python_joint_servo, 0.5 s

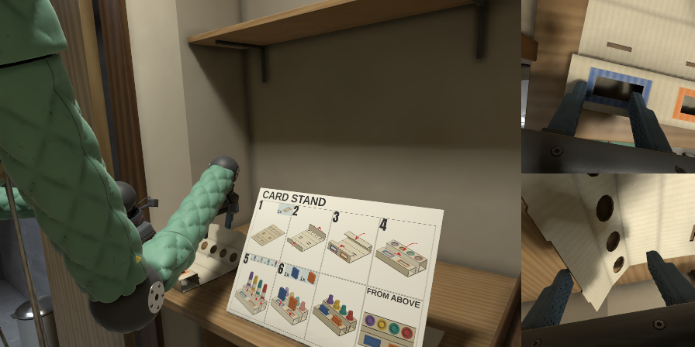R joints 16 -6 -24 91 17 -94 124, 715 110 96, 10 35 -93, -99 12 -7, 80. L joints 8 44 -49 121 16 -76 50, 534 188 53, 38 -5 -92, -12 -99 0, 45. Torso joints 926. Base. Camera -34 -711 464, 75 63 -18, 63 -77 -6
right.servo_j([0.278, -0.109, -0.416, 1.595, 0.296, -1.633, 2.165])
right.gripper.move(0.080)
left.servo_j([0.139, 0.759, -0.848, 2.116, 0.288, -1.329, 0.880])
left.gripper.move(0.045)
torso.move(0.926)
base.move(0.000, 0.000, 0.000)

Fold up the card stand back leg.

right.servo_j([0.287, -0.086, -0.444, 1.604, 0.356, -1.680, 2.220])
right.gripper.move(0.039)
left.servo_j([0.135, 0.752, -0.852, 2.091, 0.284, -1.312, 0.881])
torso.move(0.924)
